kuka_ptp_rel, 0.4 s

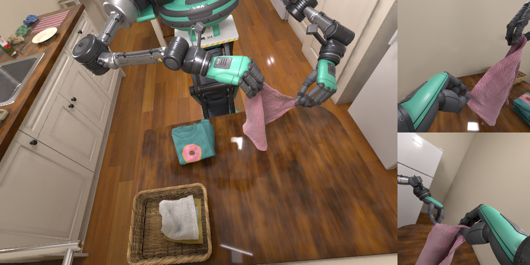R joints 77 34 -77 104 85 -32 6, 460 114 1162, 4 50 -87, 44 77 46, 0, tips 15 49 121, 23 57 126, 3 55 126, -13 48 122, -28 51 109. L joints -15 41 16 117 78 -51 8, 437 268 1029, 16 -64 -75, -98 0 -20, 0, tips 21 -47 121, 24 -57 126, 4 -49 122, -12 -50 121, -27 -52 109. Torso joints 374. Base. Camera 853 16 1556, -56 -13 -82, 7 98 -20

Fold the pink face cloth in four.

R: PTP_REL {A1 3.40, A2 -1.91, A3 -3.01, A4 1.10, A5 -12.53, A6 -5.67, A7 22.58}
L: PTP_REL {A1 1.09, A2 3.84, A3 1.20, A4 0.53, A5 -2.93, A6 -2.28, A7 1.96}
